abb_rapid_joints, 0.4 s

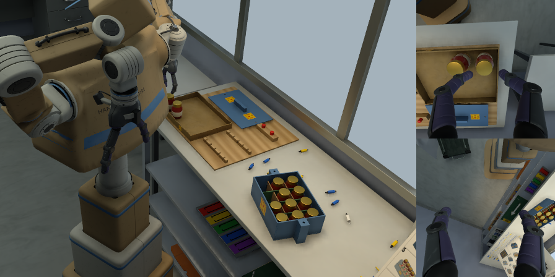R joints 152 31 -104 118 -83 55 84, 265 -221 510, 0 0 -100, 0 100 0, 126, tips 0 -74 146, 0 74 147. L joints 73 141 -143 85 -27 18 13, -217 612 127, 0 0 -100, -91 42 0, 48, tips 0 33 146, 0 -32 146. Torso joints 654. Base. Camera 868 -888 1222, -40 70 -59, 84 54 7
T_ROB_R: MoveAbsJ [151.9,31.3,-103.9,118.4,-83.3,55.2,83.7], vmax, fine, tool0;
T_ROB_R: g_MoveTo 126.1;
T_ROB_R: Set_thumb [0.0,-74.4,146.1];
T_ROB_R: Set_index [0.0,73.6,146.7];
T_ROB_L: MoveAbsJ [72.8,141.0,-142.7,85.0,-26.7,18.0,13.0], vmax, fine, tool0;
T_ROB_L: g_MoveTo 48.4;
T_ROB_L: Set_thumb [0.0,33.1,145.6];
T_ROB_L: Set_index [0.0,-31.9,146.4];
Set_torso [653.8];
Set_base [0.0,0.0,0.0];

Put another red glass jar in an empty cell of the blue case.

T_ROB_L: MoveAbsJ [72.4,141.1,-142.3,86.0,-26.8,17.3,13.4], vmax, fine, tool0;
T_ROB_L: g_MoveTo 48.7;
T_ROB_L: Set_thumb [0.0,32.5,145.7];
T_ROB_L: Set_index [0.0,-32.1,146.4];
Set_base [-0.1,0.1,0.0];
